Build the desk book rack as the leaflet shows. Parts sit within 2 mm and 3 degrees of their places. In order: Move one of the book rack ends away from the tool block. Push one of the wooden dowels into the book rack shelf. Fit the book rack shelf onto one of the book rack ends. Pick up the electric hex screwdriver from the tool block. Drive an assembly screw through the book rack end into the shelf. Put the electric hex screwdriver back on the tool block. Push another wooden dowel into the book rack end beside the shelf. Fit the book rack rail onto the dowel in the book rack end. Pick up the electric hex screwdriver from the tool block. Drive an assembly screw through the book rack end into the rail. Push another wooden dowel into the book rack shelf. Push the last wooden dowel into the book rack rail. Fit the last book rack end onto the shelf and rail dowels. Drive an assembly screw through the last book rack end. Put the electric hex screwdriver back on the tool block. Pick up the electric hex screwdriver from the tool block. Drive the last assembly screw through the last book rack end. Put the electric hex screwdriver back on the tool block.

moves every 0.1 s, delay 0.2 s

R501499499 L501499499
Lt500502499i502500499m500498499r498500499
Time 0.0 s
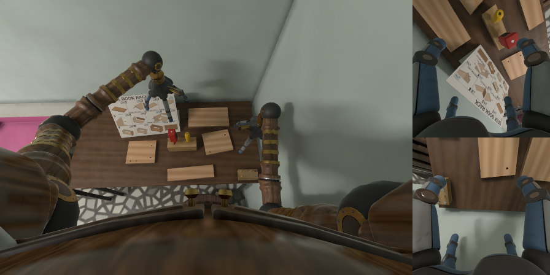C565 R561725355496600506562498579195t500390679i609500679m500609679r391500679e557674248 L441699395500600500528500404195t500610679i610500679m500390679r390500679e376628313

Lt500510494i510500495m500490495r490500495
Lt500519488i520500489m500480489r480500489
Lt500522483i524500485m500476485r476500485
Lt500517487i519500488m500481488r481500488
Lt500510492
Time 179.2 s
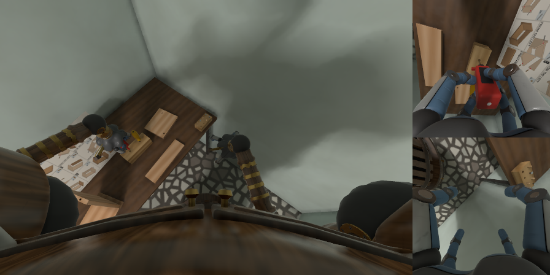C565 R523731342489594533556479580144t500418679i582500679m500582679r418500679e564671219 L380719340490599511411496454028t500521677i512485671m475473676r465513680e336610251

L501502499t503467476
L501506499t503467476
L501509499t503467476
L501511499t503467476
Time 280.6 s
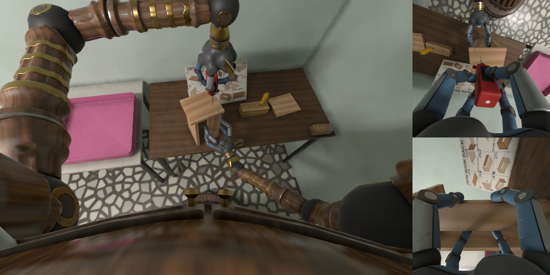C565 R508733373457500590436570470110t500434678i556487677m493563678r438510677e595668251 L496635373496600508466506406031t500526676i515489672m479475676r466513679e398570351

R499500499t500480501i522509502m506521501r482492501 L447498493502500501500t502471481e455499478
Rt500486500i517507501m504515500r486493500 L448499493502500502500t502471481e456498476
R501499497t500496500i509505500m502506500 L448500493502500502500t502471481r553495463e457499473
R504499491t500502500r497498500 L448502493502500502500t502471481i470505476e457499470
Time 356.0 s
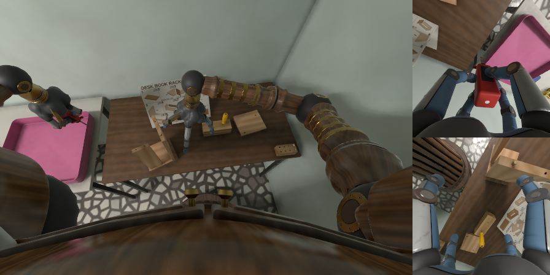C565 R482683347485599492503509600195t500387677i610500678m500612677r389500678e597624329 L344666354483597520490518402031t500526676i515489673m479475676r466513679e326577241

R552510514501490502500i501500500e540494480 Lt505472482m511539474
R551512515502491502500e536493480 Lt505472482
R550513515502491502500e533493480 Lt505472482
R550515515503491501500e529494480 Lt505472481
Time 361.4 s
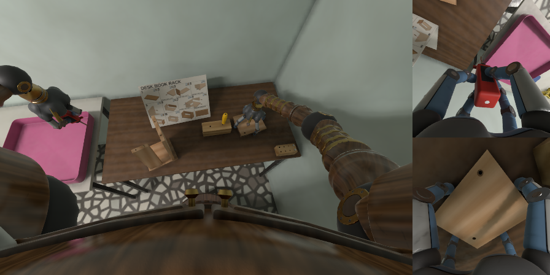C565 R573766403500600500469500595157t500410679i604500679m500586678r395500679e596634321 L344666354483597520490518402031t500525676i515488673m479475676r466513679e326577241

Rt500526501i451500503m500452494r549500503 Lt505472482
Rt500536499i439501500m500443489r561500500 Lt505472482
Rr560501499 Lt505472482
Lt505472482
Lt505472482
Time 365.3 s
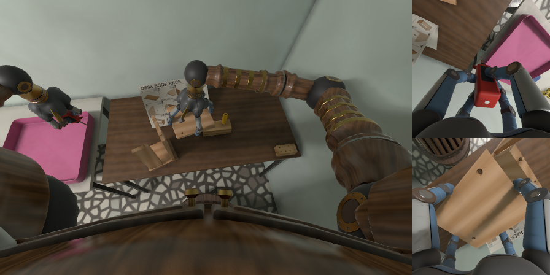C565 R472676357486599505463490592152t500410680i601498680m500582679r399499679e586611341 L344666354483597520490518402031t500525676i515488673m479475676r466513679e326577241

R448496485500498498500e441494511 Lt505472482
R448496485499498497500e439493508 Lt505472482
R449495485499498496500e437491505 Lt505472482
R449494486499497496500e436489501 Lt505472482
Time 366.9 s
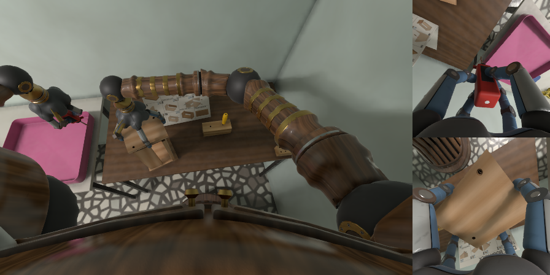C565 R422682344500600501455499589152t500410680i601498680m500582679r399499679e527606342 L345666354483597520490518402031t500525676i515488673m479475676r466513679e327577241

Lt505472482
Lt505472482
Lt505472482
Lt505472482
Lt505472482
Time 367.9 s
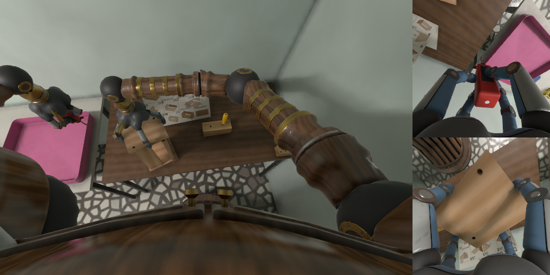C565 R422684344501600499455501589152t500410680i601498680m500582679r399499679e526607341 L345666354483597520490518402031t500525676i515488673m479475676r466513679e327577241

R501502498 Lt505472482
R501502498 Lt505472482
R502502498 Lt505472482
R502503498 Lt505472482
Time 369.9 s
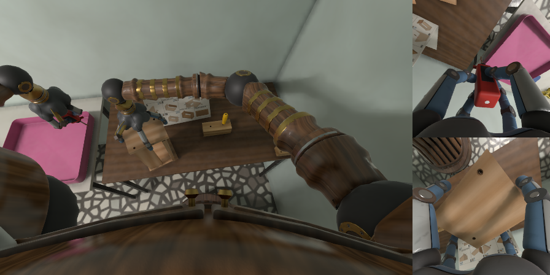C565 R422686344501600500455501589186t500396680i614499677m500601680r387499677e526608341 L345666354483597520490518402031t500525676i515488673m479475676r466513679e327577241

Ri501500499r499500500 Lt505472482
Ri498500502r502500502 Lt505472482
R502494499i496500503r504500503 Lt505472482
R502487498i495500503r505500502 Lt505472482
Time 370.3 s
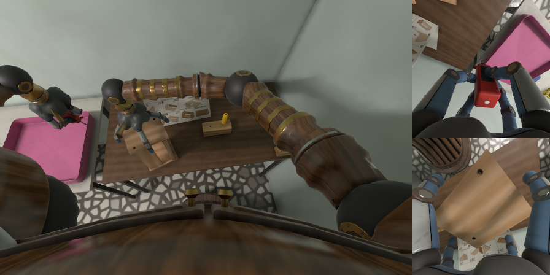C565 R422686344501600500455501589195t500387677i619500673m500613677r381500674e526608341 L345666354483597520490518402031t500525676i515488673m479475676r466513679e327577242

R507483493i495500502r504500502e502492505 Lt505472482
R514484487 Lt505472482
R519487482i498500501 Lt505472482
R521490479 Lt505472482
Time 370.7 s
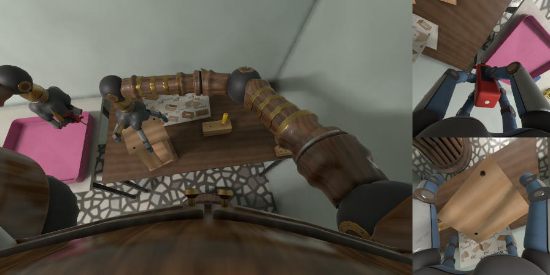C565 R425679342500600500455500589195t500387677i614500676m500613677r386500676e529606343 L345666354483597520490518402031t500525676i515488673m479475676r466513679e327577241

R519492481 Lt505472482
R515494485 Lt505472482
R509497490 Lt505472482
Lt505472482
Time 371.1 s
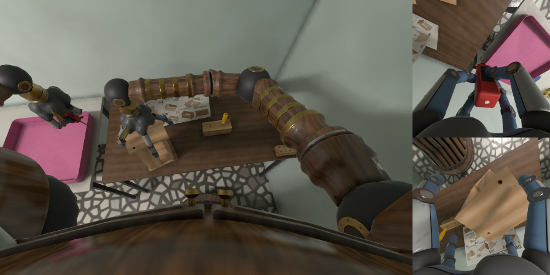C565 R432676334500600500455500589195t500387677i613500677m500613677r386500677e536608344 L344665354483597520490518402031t500525676i515488673m479475676r466513679e327577242

Lt505472482
Lt505472482
Lt505472482
Rt500510505i494501503m500493504r507500503 Lt505472482
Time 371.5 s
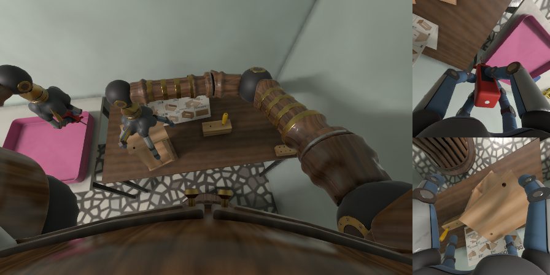C565 R433676334501600500455501589195t500387677i613500677m500613677r386500677e537608344 L345666354483597520490518402031t500525676i515488673m479475676r466513679e327577241

Rt500549514i480502509m500479509r521501509 Lt505472482
Rt500586509i444504514m500444514r560503514 Lt505472482
Rt500609486i430504509m499430509r571503509 Lt505472482
Rt500588471i449503504m499449504r550502504 Lt505472482
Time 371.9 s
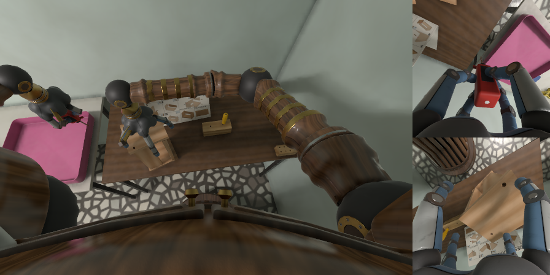C565 R433676334501600500455501589133t500438691i590502687m500590687r410501687e536608344 L345665354483597520490518402031t500525676i515488673m479475676r466513679e327577242

Rt500549476i476502500m500475500r522501500 Lt505472482
Rt500517489m500494500 Lt505472482
Rt500501499i474499493m500475493r526499493 Lt505472482
Rt500492503i424495442m500424441r577497441 Lt505472482
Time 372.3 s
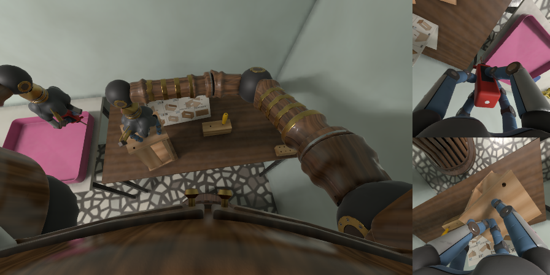C565 R433676334501600500455501589000t500524664i542505691m499541691r459503691e537608344 L345666354483597520490518402031t500525676i515488673m479475676r466513679e327577241

Rt500478504i431495370m501431368r569497367 Lt505472482
Rt500473501i496497351m502480342r505499347 Lt505472482
Rt500478499i506502351m502493342r490505349 Lt505472482
Rt500483504i507507354m502500347r489510351 Lt505472482
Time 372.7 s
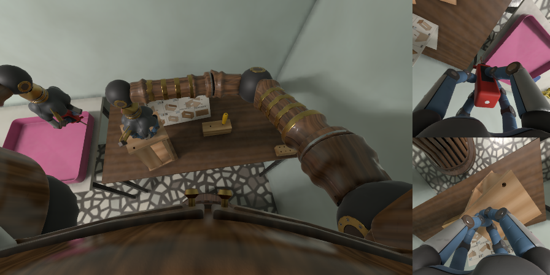C565 R433676334501600500455501589000t500508661i506495673m499513679r495492672e536608344 L345666354483597520490518402031t500525676i515488673m479475676r466513679e327577242

Rt500487509i508509358r488512355 Lt505472482
Rt500488514m502512360r487514360 Lt505472482
Rt500489515i509511365m503514363 Lt505472482
R502504499m504515364r486515362 Lt505472482
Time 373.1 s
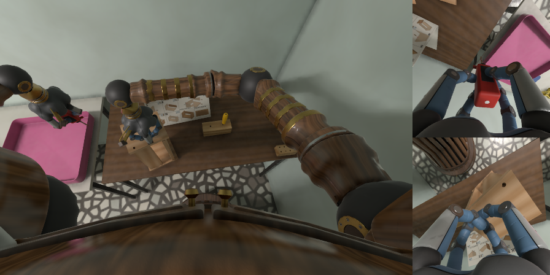C565 R433676334501600500455501589000t500501644i507492661m497501661r495488661e536608344 L345666354483597520490518402031t500525676i515488673m479475676r466513679e327577242

R502510499t500490517i510511367r485514363e498501499 Lt505472482
R502515498t500490518i511511367m504516366r484515364 Lt505472482
R502518499t500490518m505517367 Lt505472482
R502517499t500490519i512511368m505518367r484514365 Lt505472482
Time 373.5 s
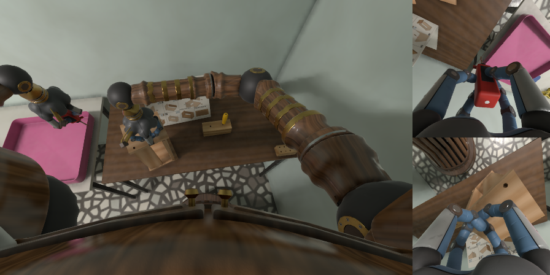C565 R433680334501600500455501589000t500500641i507491658m497500659r495488659e537609343 L345666354483597520490518402031t500525676i515488673m479475676r466513679e327577242

R501513498t500490519m506518368r483513365 Lt505472482
R501506498m506519368r483511366 Lt505472482
R501501499t500490519i512511370r483512366 Lt505472482
Rt500490520m507519369 Lt505472482
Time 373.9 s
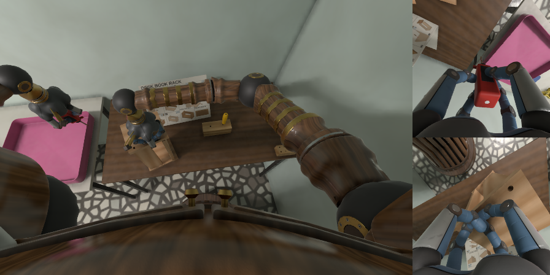C565 R433686334501600499455501589000t500500639i507492657m497501657r495489657e537612342 L345666354483597520490518402031t500525676i515488673m479475676r466513679e327577241

Rr484511367 Lt505472481r556493454
Rm507519370r484510368 Lt505472481
R502501498 Lt505472482
R502504498 Lt505472482
R501506499 Lt505472482
R501507499t500489522r484508369 Lt505472482
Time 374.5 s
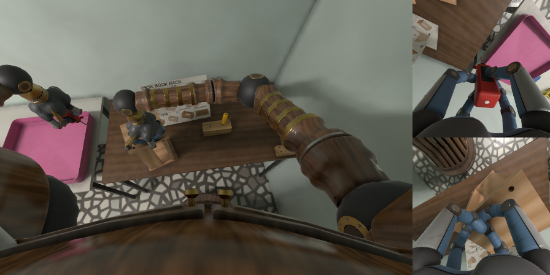C565 R433687334501600500455501589000t500501637i508492655m497501655r495489655e537612342 L345666354483597520490518402031t500525676i515488673m479475676r466513679e327577242

R501509499r485509370 Lt505472482
R501511499t500488523m507518372 Lt505472482
R501512499t500489523r485508371 Lt505472482
R501514500500500500500t500490523i517509372m507521371 Lt505472482
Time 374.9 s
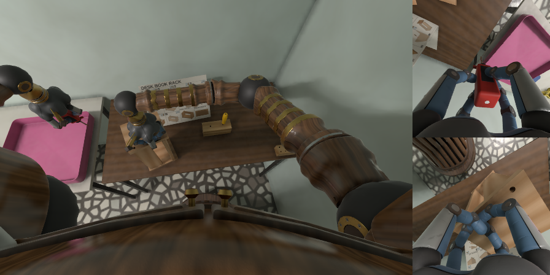C565 R433688334500600500455500589000t500500634i509493652m497503653r495490653e536613342 L344666354483597520490518402031t500525676i515488673m479475676r466513679e326577242

R501516500t500488527i527509371m507531370 Lt505472482
R500516500t500490524i532509373m507538372r483507371 Lt505472482
R501517500t500490525m507537372r473506369 Lt505472482
R501518500t500489527i532508373r465505371 Lt505472482
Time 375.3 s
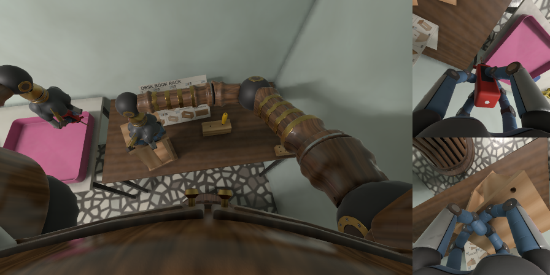C564 R432689334500600500455500589000t500500632i509494651m497504652r495491652e536614342 L344666355483597520490518402031t500525676i515488673m479475676r466513679e326577243

Rt500488528r465505372 Lt505472482
Rt500490525r465504372 Lt505472482
Rt500490524 Lt505472482
Rt500489526m506537373r465503372 Lt505472482
R500500500500500500500t500488529 Lt505472482
R500500500499500499500t500489527i531507374 Lt505472482
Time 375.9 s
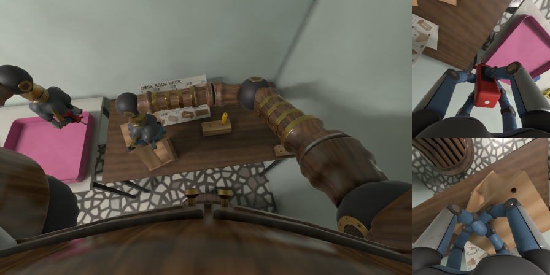C564 R432689335499600501455499589000t500500631i509494650m497504651r495491651e536615342 L344666355483597520490518402031t500525676i515488673m479475676r466513679e326577244

R501501500t500489526i525506374m506531372r474502371 Lt505472482
R503489498t500488525i524507373m507529372r479503372 Lt505472482
R503472498t500488526i531507374m507535373r484503373 Lt505472482
R502466498i517507375m507523373r485503373e495483507 Lt505472482
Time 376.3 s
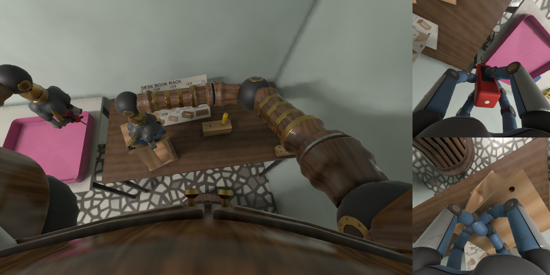C565 R433689334500600500455500589000t500502632i510496650m497506651r495493650e538614341 L344666354484597520490518402031t500525676i515488673m479475676r466513679e327577241

R501474498i512507376m507517374r486503373e494485506 Lt505472482
R501486499i511507377m508515374 Lt505472482
R501495498i510507377m508514375 Lt505472482
Lt505472482
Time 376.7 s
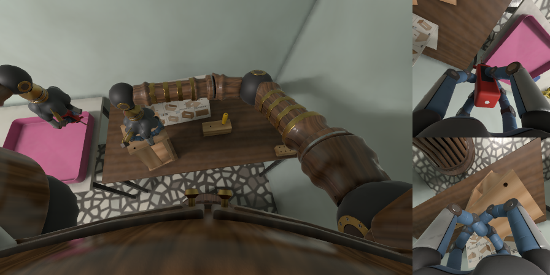C565 R433677334500600500455500589000t500502632i510496650m497506651r495493650e537609344 L344665354483597520490518402031t500525676i515488673m479475676r466513679e327577242

Rt500487529 Lt505472482
Rt500488527 Lt505472482
R502496503503500502500t500489527 Lt505472482
R504491510506500506500t500488526 Lt505472482
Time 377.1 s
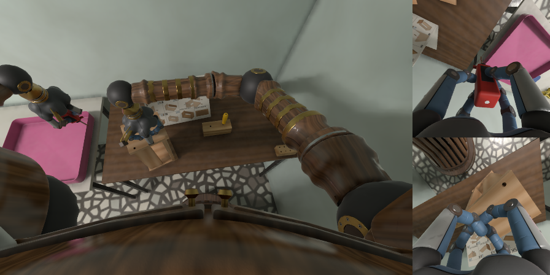C565 R433676334500600500455500589000t500501631i509496650m497506651r495493651e537609344 L345665354483597520490518402031t500525676i515488673m479475676r466513679e327577241

R506485518509500511500t500488528 Lt505472482
R508480526513500514500t500487529 Lt505472482
R509476529516500516500t500488526e539496505 Lt505472482
R509475529516500517500t500487529e541498503 Lt505472482
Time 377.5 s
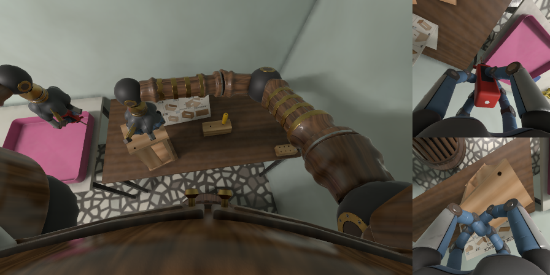C565 R434670342486598514456481588000t500501632i509496650m497506651r495493651e548608345 L345666354483597520490518402031t500525676i515488673m479475676r466513679e327577242

R507480524514500515500t500488526e534501500 Lt505472482
R505486516510500511500t500489525 Lt505472482
R502491508506500506500 Lt505472482
R501497502 Lt505472482
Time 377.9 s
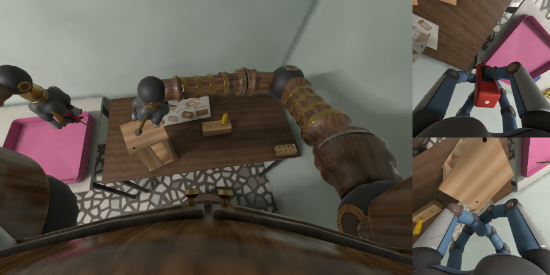C565 R436661354465588533464455582000t500502632i509496650m497506651r495493650e563608346 L344665354483597520490518402031t500525676i515488673m479475676r466513679e326577241

Lt505472482
Lt505472482
Rt500488526 Lt505472482
Re499511495 Lt505472482
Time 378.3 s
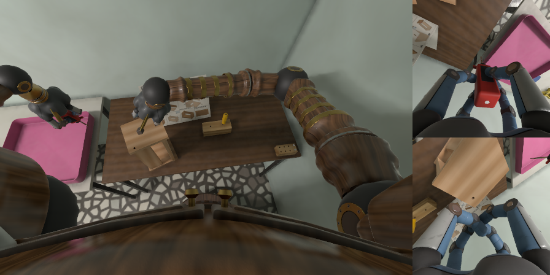C565 R436661355464587534464453581000t500502632i510496650m497506651r495493650e565609346 L344666354483597520490518402031t500525676i515488673m479475676r466513679e327577241

Re497526487 Lt505472482
Rt500489526e495533483 Lt505472482
Rt500488527r487502373e494534481 Lt505472482
Rt500487529e492532480 Lt505472482
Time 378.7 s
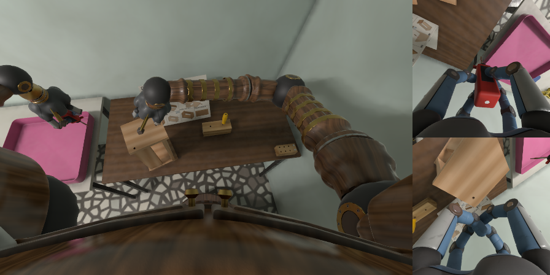C565 R436661355464587534464453581000t500501631i509496650m497507651r495493650e564618341 L344666354483597520490518402031t500525676i515488673m479475676r466513679e326577241

Rt500489526e491530480 Lt505472482
Rt500489525e490529479 Lt505472482
Rt500488527e489528478 Lt505472482
R501499499t500487529e488526478 Lt505472482
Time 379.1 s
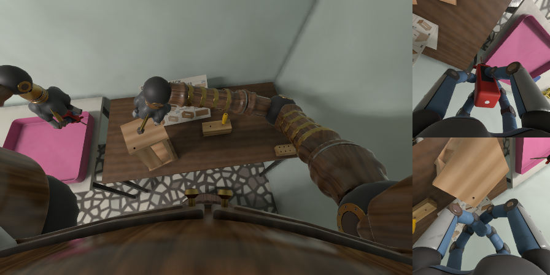C565 R436661355464587534464454581000t500501631i509496650m497507651r495493650e561632332 L344666354483597520490518402031t500525676i515488673m479475676r466513679e327577242

Rt500489526e487524478 Lt505472482
Rt500487528e486523478 Lt505472482
Rt500488526e486521478 Lt505472482
Rt500489525e486519478 Lt505472482
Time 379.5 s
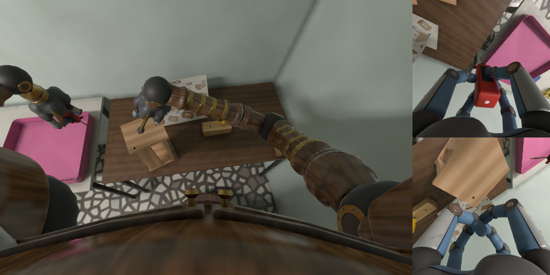C565 R436661355464587534464454581000t500502632i509496650m497507651r495493650e556643321 L344666354483597520490518402031t500525676i515488673m479475676r466513679e327577242

Re485517479 Lt505472482
Rt500488526e485516479 Lt505472482
Rt500488525e485514480 Lt505472482
Re485512481 Lt505472482
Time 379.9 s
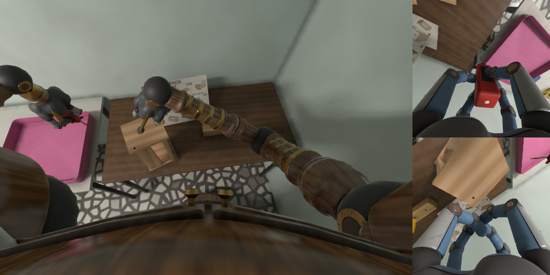C565 R436661355464587534464454581000t500502632i510496650m497507651r495493650e550651311 L344666354483597520490518402031t500525676i515488673m479475676r466513679e327577242

Rt500488526e485511481 Lt505472482
Re485510482 Lt505472482
Re486509483 Lt505472482
Rt500489526m508513375e486507484 Lt505472482
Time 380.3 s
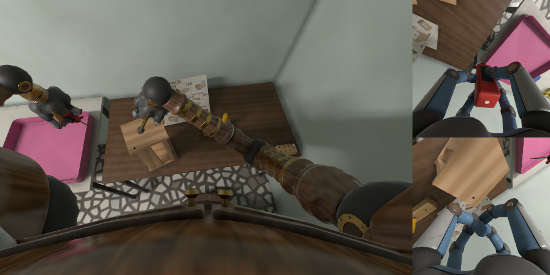C565 R436660356464587534464453581000t500502631i510496650m497507651r495493650e544657302 L344666354483597520490518402031t500525676i515488673m479475676r466513679e327577242

Rt500488527e486506484 Lt505472482
Rt500486530e487506485 Lt505472482
Rt500489526e487505486 Lt505472482
Rt500489525e488504487 Lt505472482
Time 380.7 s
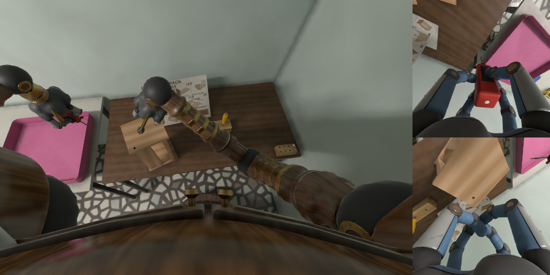C565 R436661356464587534464453581000t500502631i509496650m497507651r495493650e539660295 L344666354483597520490518402031t500525676i515488673m479475676r466513679e327577242

Rt500487527 Lt505472482
Rt500487529 Lt505472482
Rt500489526 Lt505472482
Rt500487528 Lt505472482
